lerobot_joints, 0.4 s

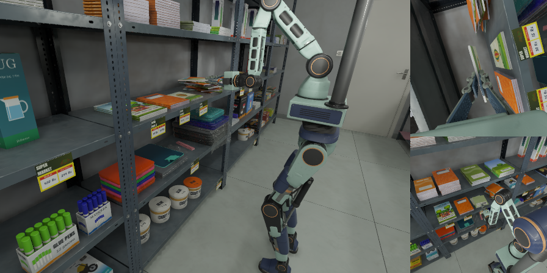R joints -11 40 9 141 27 -88 86, 572 50 1078, 98 -16 -10, -10 2 -100, 5. Torso joints 426. Base. Camera -66 1200 1263, 45 -81 -38, -86 -51 5
{"j1.pos": -10.6, "j2.pos": 40.1, "j3.pos": 9.2, "j4.pos": 141.5, "j5.pos": 27.3, "j6.pos": -88.0, "j7.pos": 85.6, "grip.pos": 4, "t1.pos": 426.4, "forward.pos": 0.0, "left.pos": 0.0, "turn_left.pos": 0.0}

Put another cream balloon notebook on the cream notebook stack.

{"j1.pos": 0.1, "j2.pos": 47.1, "j3.pos": -2.2, "j4.pos": 137.6, "j5.pos": -3.7, "j6.pos": -95.8, "j7.pos": 91.2, "grip.pos": 0, "t1.pos": 425.3, "forward.pos": 0.1, "left.pos": -0.2, "turn_left.pos": 0.0}
